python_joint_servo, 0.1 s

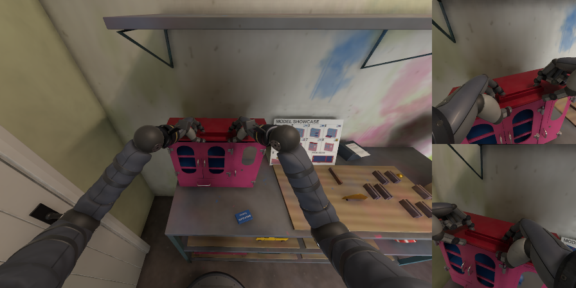R joints 35 18 -24 119 -150 75 -132, 569 -42 1213, 24 58 -78, 95 2 31, 14, tips 15 27 124, 15 66 125, 7 45 63, -10 43 56, -22 42 51. L joints 39 31 -32 121 32 -69 60, 566 64 1211, 27 -57 -78, -95 -3 -31, 13, tips 14 -28 124, 15 -67 125, 6 -45 63, -10 -43 56, -22 -42 51. Torso joints 853. Base. Camera 135 2 1570, 73 2 -68, 3 -100 0
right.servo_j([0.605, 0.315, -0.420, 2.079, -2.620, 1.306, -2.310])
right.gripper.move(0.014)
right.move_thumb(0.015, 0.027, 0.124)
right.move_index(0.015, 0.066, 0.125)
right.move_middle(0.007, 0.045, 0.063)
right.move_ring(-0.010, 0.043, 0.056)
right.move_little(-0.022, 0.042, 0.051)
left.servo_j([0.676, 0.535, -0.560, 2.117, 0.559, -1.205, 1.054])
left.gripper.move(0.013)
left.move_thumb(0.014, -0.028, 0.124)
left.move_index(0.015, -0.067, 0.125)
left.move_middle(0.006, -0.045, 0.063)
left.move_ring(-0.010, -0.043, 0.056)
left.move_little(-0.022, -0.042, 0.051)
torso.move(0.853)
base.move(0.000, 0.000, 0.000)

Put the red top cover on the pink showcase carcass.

right.servo_j([0.595, 0.321, -0.420, 2.084, -2.622, 1.293, -2.313])
right.gripper.move(0.000)
right.move_thumb(0.016, 0.062, 0.110)
right.move_index(0.022, 0.031, 0.108)
right.move_middle(0.006, 0.045, 0.063)
right.move_ring(-0.010, 0.044, 0.056)
right.move_little(-0.021, 0.042, 0.051)
left.servo_j([0.665, 0.536, -0.561, 2.122, 0.547, -1.194, 1.053])
left.gripper.move(0.000)
left.move_thumb(0.017, -0.062, 0.110)
left.move_index(0.022, -0.031, 0.107)
left.move_ring(-0.011, -0.042, 0.056)
